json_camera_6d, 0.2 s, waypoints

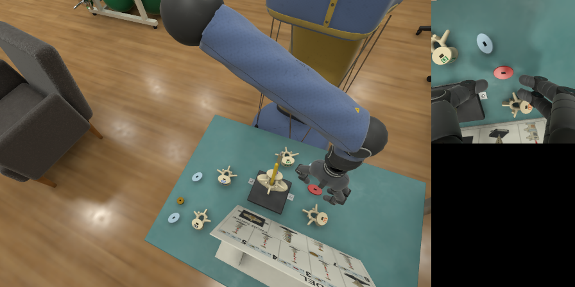R 351 153 806, 11 47 87, 77 52 -38, 57, tips 0 -40 165, 15 39 167, -15 39 167. Base. Camera 871, -11 -48 -87
{"arm": {"position": [0.351, 0.153, 0.806], "rotation": [0.630, -0.715, 0.303, 0.768, 0.516, -0.379], "gripper": 0.057, "thumb": [0.000, -0.040, 0.165], "index": [0.015, 0.039, 0.167], "middle": [-0.015, 0.039, 0.167]}, "base": [0.000, 0.000, 0.000]}

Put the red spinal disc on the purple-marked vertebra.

{"arm": {"position": [0.351, 0.154, 0.809], "rotation": [0.630, -0.713, 0.307, 0.768, 0.513, -0.384], "gripper": 0.057, "thumb": [0.000, -0.040, 0.165], "index": [0.015, 0.039, 0.167], "middle": [-0.015, 0.040, 0.168]}, "base": [0.000, 0.000, 0.000]}
